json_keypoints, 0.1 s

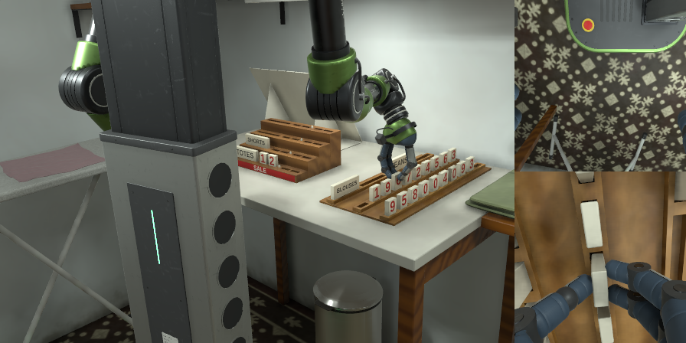R 483 -214 917, 2 6 -100, 22 97 6, 8, tips 0 -13 146, 12 12 147, -12 12 147. L 92 221 773, 2 -1 -100, -100 9 -2, 126, tips 0 75 145, 12 -74 147, -12 -74 147. Base. Camera -772 -704 1398, 75 57 -33, 59 -81 -7
{"right": {"points": [481.1, -220.6, 1036.4, 480.3, -227.3, 915.8, 486.6, -199.9, 917.5], "thumb": [0.0, -13.3, 145.8], "index": [11.5, 12.4, 147.1], "middle": [-11.5, 11.7, 147.2]}, "left": {"points": [88.9, 221.7, 892.8, 19.1, 227.9, 771.0, 164.6, 214.3, 774.7], "thumb": [0.0, 75.2, 145.4], "index": [11.5, -74.1, 146.5], "middle": [-11.5, -74.1, 146.5]}, "base": [0.0, 0.0, 0.000]}

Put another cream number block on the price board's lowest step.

{"right": {"points": [469.3, -209.0, 1056.7, 480.9, -205.4, 936.9, 486.5, -186.4, 939.7], "thumb": [0.0, 14.4, 129.2], "index": [11.5, -9.7, 135.5], "middle": [-11.5, -12.4, 134.6]}, "left": {"points": [89.0, 221.7, 892.9, 19.2, 227.9, 771.1, 164.6, 214.3, 774.7]}}
